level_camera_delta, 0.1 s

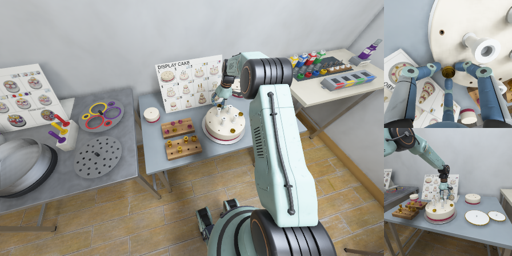R 173 652 624, -5 100 -2, -70 -5 -71, 34, tips 0 -24 146, 21 13 146, -22 14 146. Base. Camera 746, 0 82 57, 100 0 0

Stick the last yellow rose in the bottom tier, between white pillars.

R500500500500500500506t500496500i503502500m498500500
